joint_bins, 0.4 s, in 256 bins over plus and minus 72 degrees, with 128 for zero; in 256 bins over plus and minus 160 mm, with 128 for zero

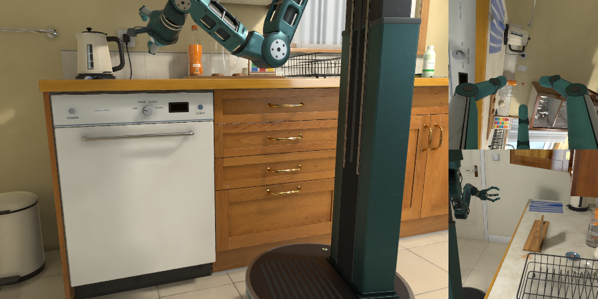R joints -19 18 108 -56 -99 76, 530 -93 1051, 32 -95 8, -33 -3 94, 65, tips 0 -41 152, 35 20 153, -35 20 153. Torso joints 658. Base. Camera 439 982 890, -10 -98 -19, -99 11 -1

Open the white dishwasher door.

128 129 126 128 129 129 113 128 128 128 128 128 128 128 128 128 128 127 128 128
